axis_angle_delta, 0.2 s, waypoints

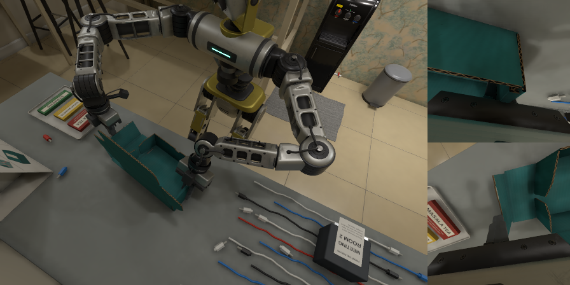R 482 -191 934, 0 0 -100, 3 100 0, 0. L 489 146 871, 48 -1 -88, 3 100 0, 10. Base. Camera 684 328 1579, -49 -26 -83, -57 82 8

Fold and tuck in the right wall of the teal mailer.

right position: 0.1 -3.7 -1.1; rotation: 0.84 0.53 -0.07 0.3
left position: 0.0 0.1 -2.5; rotation: -0.01 -1.00 -0.02 1.2; gripper: 0.9
base: 0.0 0.0 0.0
